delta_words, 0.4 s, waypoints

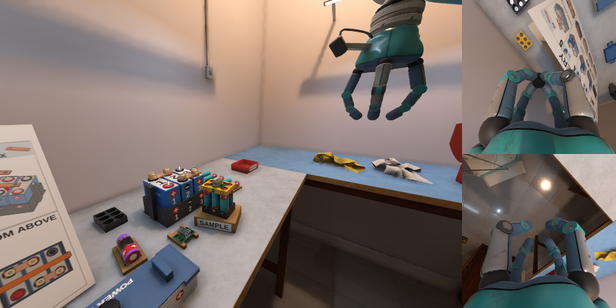R 263 -3 293, 0 100 1, 68 -1 73, 31, tips 0 -22 123, 22 0 123, 0 22 123, -23 0 123. L -436 -40 232, 0 100 0, 92 0 -40, 12, tips 0 12 121, 13 0 121, 0 -13 121, -13 0 121. Base. Head -20 14. Camera 282, 0 25 97, 100 0 0

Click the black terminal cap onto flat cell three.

R left 1 down 1 away 1 tipaway 0 close 1t500500500i500500500m500500500r500500500 L away 1 tipaway 0 close 12t500471475i460500458m500540458r540500458 B506508381 E503500
